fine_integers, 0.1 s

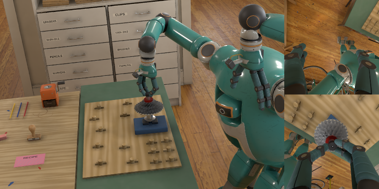R 338 -326 193, 2 -5 -100, 34 -94 6, 12, tips 0 -15 145, 12 15 146, -12 14 146. L 302 320 470, 0 0 -100, 0 -100 0, 126, tips 0 75 145, 12 -74 147, -12 -74 147. Base. Camera 1024 1226 1092, -34 -81 -47, -90 42 -7
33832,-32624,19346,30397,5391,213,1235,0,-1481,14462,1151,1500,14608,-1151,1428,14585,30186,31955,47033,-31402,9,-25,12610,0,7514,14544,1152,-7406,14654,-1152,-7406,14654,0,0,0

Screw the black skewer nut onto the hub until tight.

33917,-32551,19346,30834,-1852,-112,48,0,19,13862,1152,200,14208,-1151,328,14185,30216,31982,47000,-31403,7,-19,12610,0,7514,14544,1152,-7406,14654,-1152,-7406,14654,-5,-15,0
